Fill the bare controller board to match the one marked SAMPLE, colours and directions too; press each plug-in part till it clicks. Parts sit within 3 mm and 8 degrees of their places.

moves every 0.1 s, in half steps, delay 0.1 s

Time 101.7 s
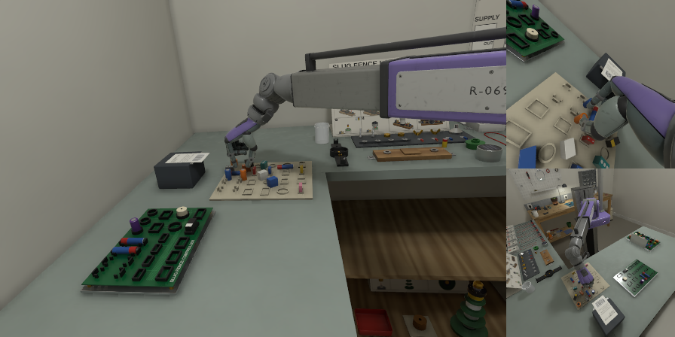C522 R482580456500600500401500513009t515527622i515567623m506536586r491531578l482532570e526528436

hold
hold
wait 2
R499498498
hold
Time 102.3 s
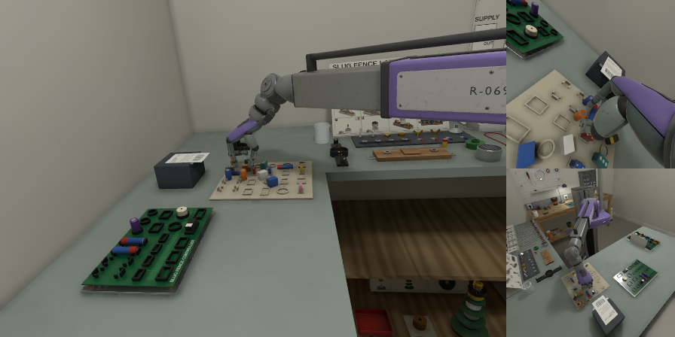C522 R482580456500600500401500513010t515527622i515568623m506537587r491531578l482532571e526528436

hold
hold
R501508497
R501518496498500501500
R501522497
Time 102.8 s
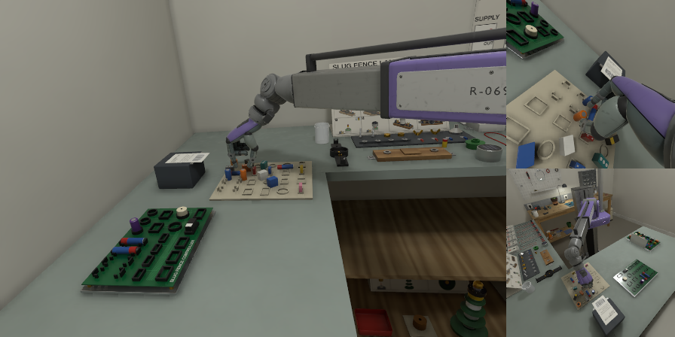C522 R482581456500600500401500513010t515527622i515568623m506537587r491531578l482532571e525530436

R502518499t500502500i500499500
R502512499t500506500i500496500
R502506499
R502504499t500505500i501496499
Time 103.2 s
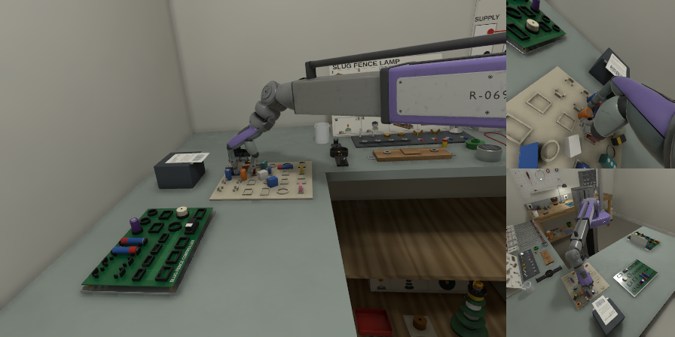C522 R482585456500600500401500513006t515530622i515566623m506537587r491531578l482532571e525533436

Rt500504500i501495499
Rt500504500i500499500
Rt500503499i499502501l501501500
Rt501508497i501495499m500498497r500499497l501500498
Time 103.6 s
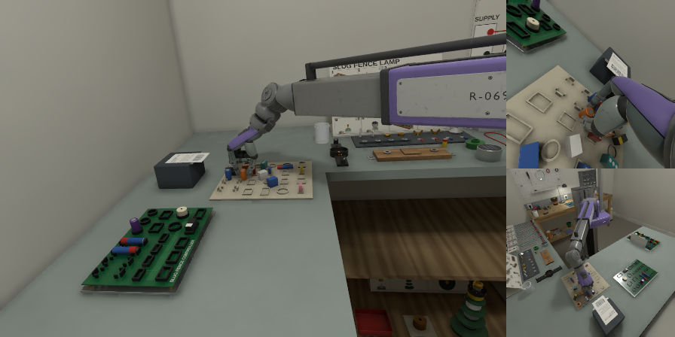C522 R482585456500600500401500513002t515534622i516564622m506537587r491531578l482532571e526533436

Rt501513495i502487497m500498496r500499496l502499496
Rt501513495i502485496m500498496r500499496
R500494500t501513495i502485496m500498496r500499496l502500496
R502478499m500498496r500499496l502500496
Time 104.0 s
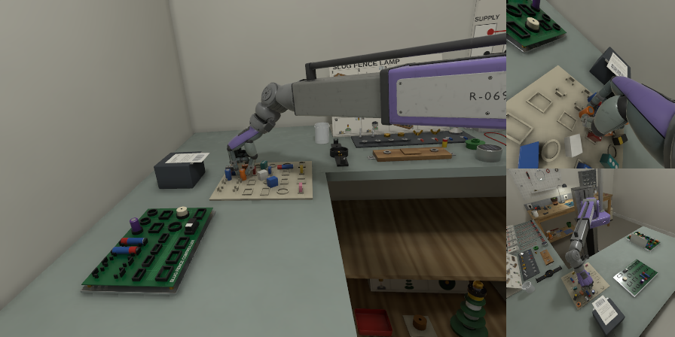C522 R482585456500600500401500513000t515536621i516563622m506535583r492530575l483531566e525533436

R495462493500502500500t501514495m501499496r500499496l501499496
R468462471500512500500m501499496r500499496l501499496
R435472445500522500500m500499496r500499496l500500496
R414486427500532500500m500499496r500499496
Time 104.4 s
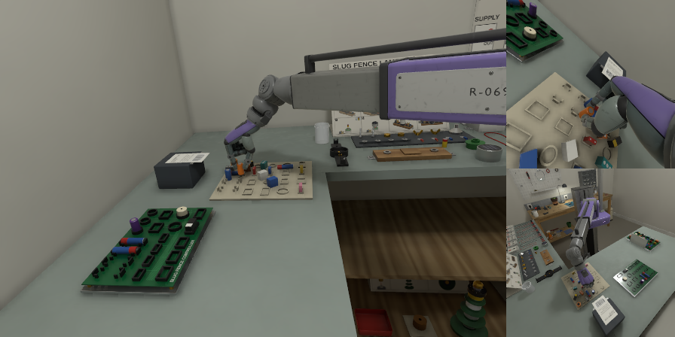C522 R477579452500600499402500519000t515535622i516563622m507533578r492529570l484530561e519527429

R402494416500542500500m500499496r500499496l500500498
R399496413502548499500m500499496r500500496l500501498
R398496411502550499500
R396496412501550502500m500500497r500500497
